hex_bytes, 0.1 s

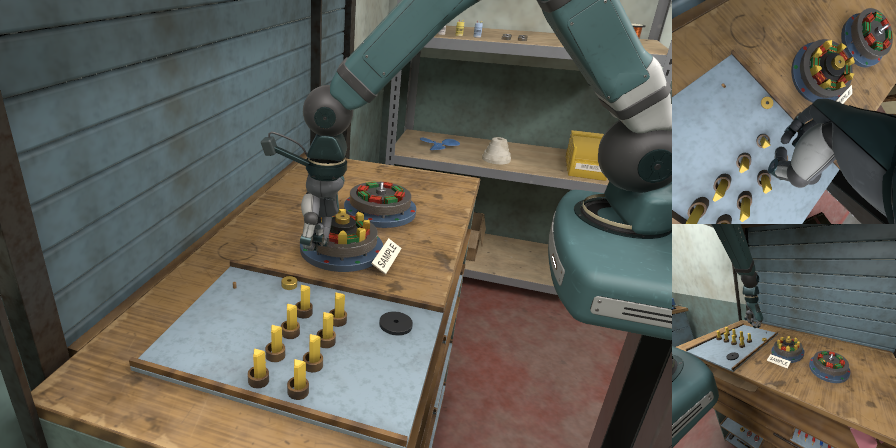R -31 452 766, -16 80 -58, 20 60 77, 2, tips 18 32 105, 19 55 105, 6 44 73. Base. Camera 571, 1 46 89, 100 -3 0

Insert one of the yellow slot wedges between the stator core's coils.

80383C8677F1811804FAC8038067F28027D67EA8008007F4800800800
